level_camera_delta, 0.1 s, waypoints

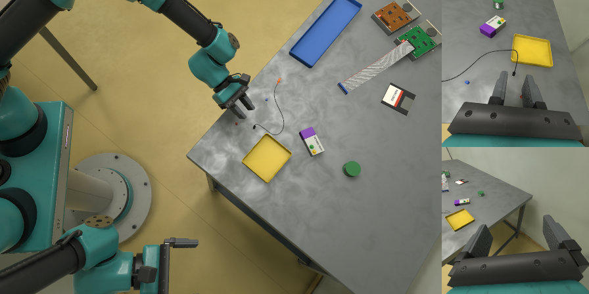R -57 649 -85, 97 25 0, 6 -25 -97, 94. L 82 821 353, 64 50 -58, -67 0 -74, 30. Camera 893, 1 96 28, 100 -1 0

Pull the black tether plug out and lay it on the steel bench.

R500500500 L510517491500498499500
